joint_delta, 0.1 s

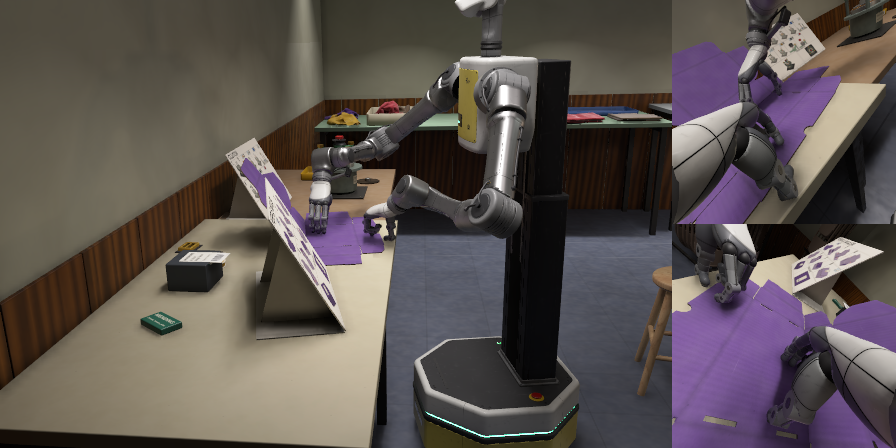R joints 39 36 -54 103 63 -58 -18, 579 -54 798, 2 1 -100, 23 97 1, 75, tips 11 5 134, 25 97 135, 6 96 135, -11 98 131. L joints 15 47 -67 129 3 -48 54, 410 67 786, 2 -25 -97, -80 57 -16, 21, tips 16 -25 122, 17 -77 124, 6 -47 80, -11 -44 72. Torso joints 748. Base. Camera 651 1975 1385, -5 -96 -28, -100 6 -3

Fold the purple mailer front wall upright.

R499494494485504501492502t500502500i500500500m500508502r500500500 L509488499489506496499501t500500500i500500500m500500500r500500500 B500500500
